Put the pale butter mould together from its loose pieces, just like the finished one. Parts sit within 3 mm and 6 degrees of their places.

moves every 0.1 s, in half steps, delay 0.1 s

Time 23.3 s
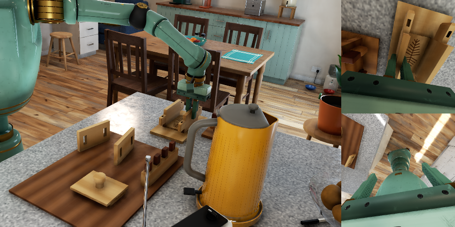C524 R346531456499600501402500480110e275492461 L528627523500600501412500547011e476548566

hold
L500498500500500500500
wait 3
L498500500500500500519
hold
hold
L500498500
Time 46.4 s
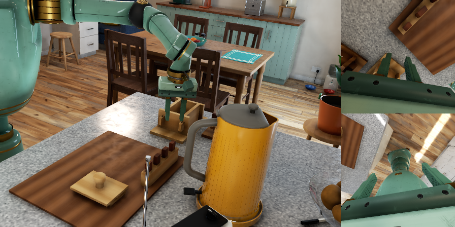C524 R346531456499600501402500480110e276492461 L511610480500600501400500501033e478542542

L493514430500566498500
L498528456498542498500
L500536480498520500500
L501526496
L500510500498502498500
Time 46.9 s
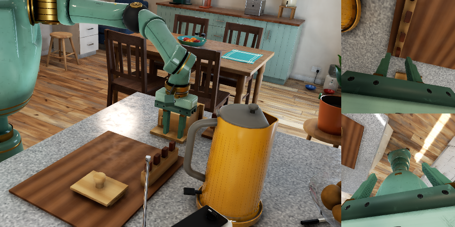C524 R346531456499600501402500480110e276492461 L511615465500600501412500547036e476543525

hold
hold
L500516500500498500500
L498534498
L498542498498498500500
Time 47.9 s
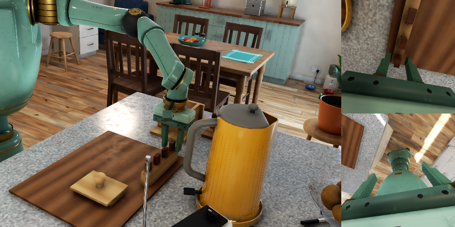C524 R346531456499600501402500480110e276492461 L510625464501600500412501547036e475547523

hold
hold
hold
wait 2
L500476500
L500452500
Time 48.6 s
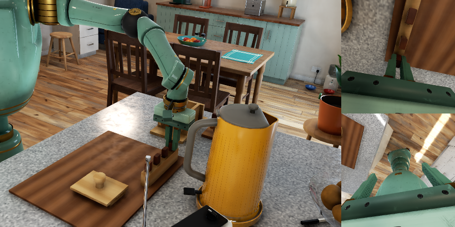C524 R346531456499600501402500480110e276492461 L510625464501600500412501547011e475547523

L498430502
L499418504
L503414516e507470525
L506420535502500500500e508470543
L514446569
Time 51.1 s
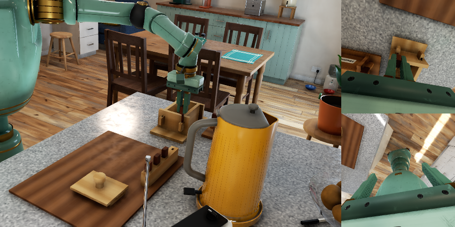C524 R346531456499600501402500480110e276492461 L519614505501600500411500546011e477546562

hold
L500510500
L500522500500500502500
L500530500
L500530500
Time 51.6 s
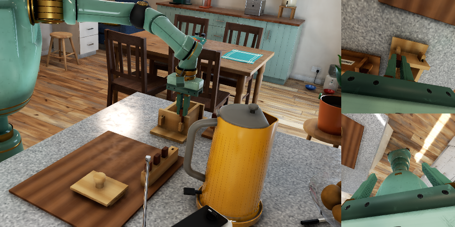C524 R346531456499600501402500480110e276492461 L519616505500600500411500546011e477546561

L498524502
L498518500
L498512500
L500508500
hold
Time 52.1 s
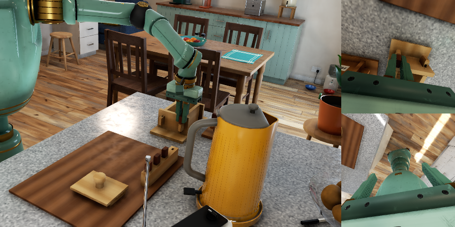C524 R346531456499600501402500480110e276492461 L519622505500600500411500546011e477546559

hold
hold
L500500500
hold
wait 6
L500500500500500500517
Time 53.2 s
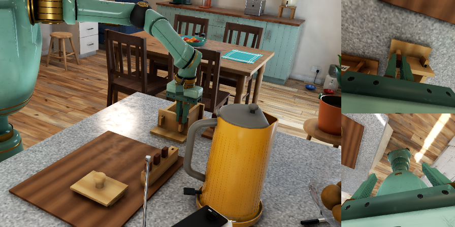C524 R346531456499600501402500480110e276492461 L519622504500600500411500546011e477546559

hold
hold
hold
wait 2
L498472502
L497448496
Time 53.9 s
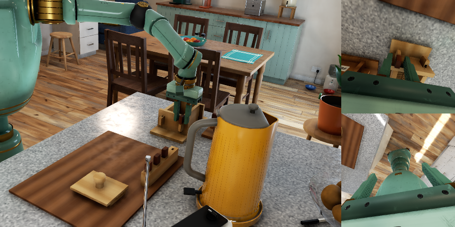C524 R346531456499600501402500480110e276492461 L519622505500600501411500546028e477546559

L490436469
L480438436500500500504
L472462403
L466488382
L462500371500502500500
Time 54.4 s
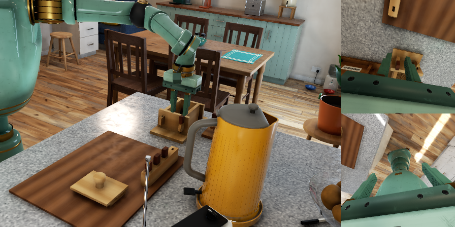C524 R346531456499600501402500480110e276492461 L514609489500600500411500546032e478544553

L463502373500502498504
L464506379e484488387
L468514390
L479528420
L489542459
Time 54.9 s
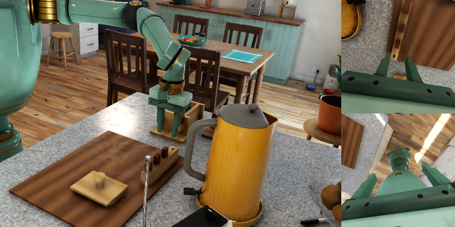C524 R346531456499600501402500480110e276492461 L506611458501600501412500547036e475541523

L498530486
hold
hold
hold
L500520500498502500500
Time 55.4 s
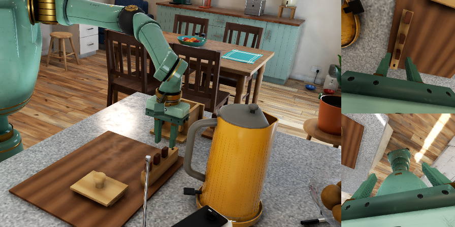C524 R346531456499600501402500480110e276492461 L505616455501600500412501547036e473544517

L500540500
L500546500
L500538500
L500524500
hold
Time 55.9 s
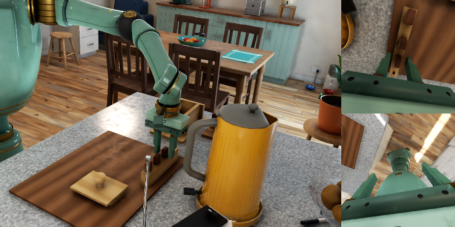C524 R346531456499600501402500480110e275492461 L505625454501600500412501548036e472548515

hold
L498498500498500500464
hold
hold
L500498502
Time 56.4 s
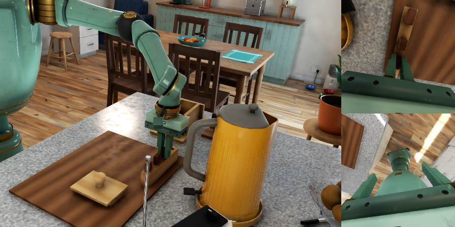C524 R346531456499600501402500480110e276492461 L505626454501600499412501548011e472548515

L500498502
hold
hold
L500474500
L500448500
L498422500
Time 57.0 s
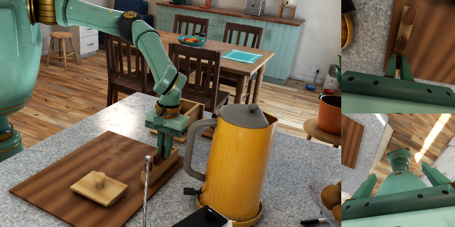C524 R346532456499600501402500480110e275492461 L505624454501600499412501548011e473548516

L497412505502500500500e507460515
L498408521e510458535
L498418545
L497448582
L494478611502498502500
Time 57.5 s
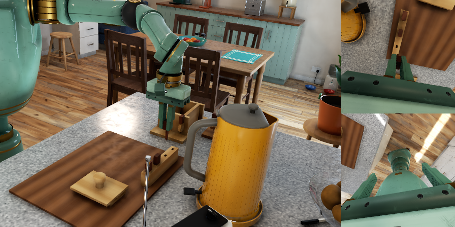C524 R346532456499600501402500480110e276492461 L505603458501600499412502548011e476539525

L492494625
L491500628
L490502626
L490502626504498501500
L492506623e472538605
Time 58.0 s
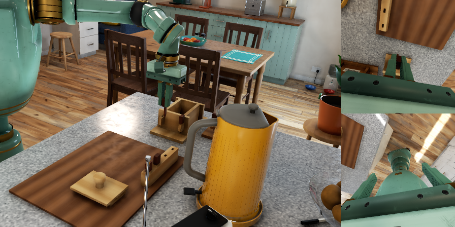C524 R346531456499600501402500480110e276492461 L503600489501600499412502547011e478544557

L491514607e469536589
L493530574e475526562
L497540539e485514531
L499528514e494508511
hold
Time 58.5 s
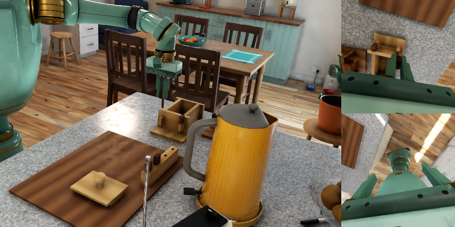C524 R346531456499600501402500480110e276492461 L501606512500600500411500546011e471552577

L498502502
hold
hold
L505510505
L508522509
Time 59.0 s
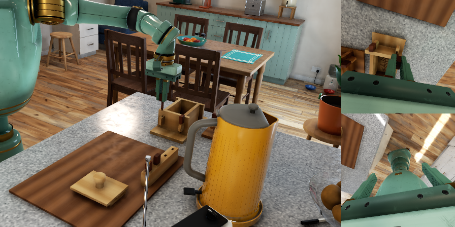C524 R346531456499600501402500480110e276492461 L501607512501600501411500546011e471552577

L506526509
L501522506500500500500
L500518502
L500514500
L500508500
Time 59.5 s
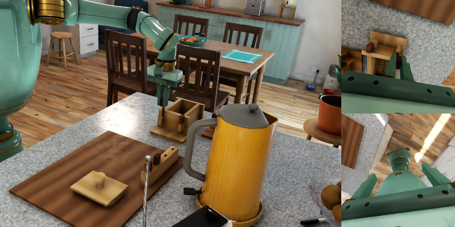C524 R346531456499600501402500480110e276492461 L502613514500600501411500546011e471553578

hold
hold
hold
L498510500
L498522500500500502500
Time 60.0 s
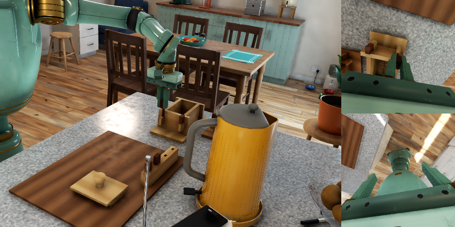C524 R346531456499600501402500480110e276492461 L502615513500600501411500546011e471553578

L498530502e500508498
L498530500e500508498
L500524500e500508498
L500516500
L498510500
